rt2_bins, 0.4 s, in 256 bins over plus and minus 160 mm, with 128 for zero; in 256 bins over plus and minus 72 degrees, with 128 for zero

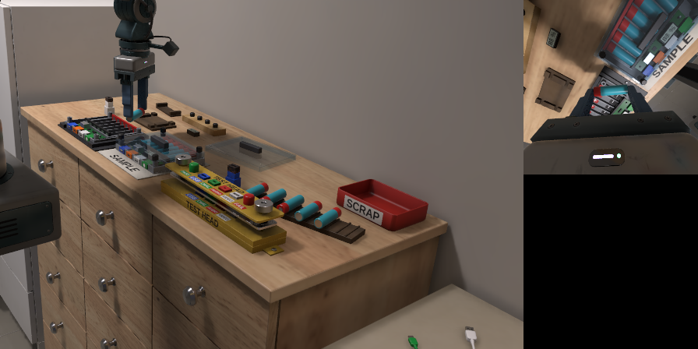R 496 195 981, 0 0 -100, -83 -56 0, 63. Base. Camera -175 -923 1336, 65 67 -36, 74 -67 7

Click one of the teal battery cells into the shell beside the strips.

0 122 206 124 128 128 83 133 128 128 128
